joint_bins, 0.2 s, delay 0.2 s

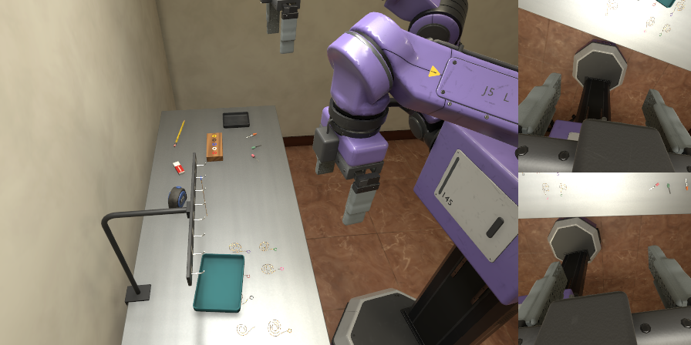R joints 161 -8 -42 59 144 142 92, 450 -377 553, 0 0 -100, 0 -100 0, 94. L joints 156 -5 36 56 35 -126 78, 480 30 493, 0 0 -100, 0 -100 0, 94. Torso joints 740. Camera 689 346 880, -19 -69 -70, -97 25 0

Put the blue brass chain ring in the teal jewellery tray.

129 124 138 137 141 110 155 167 128 128 128 127 128 127 128 255 127
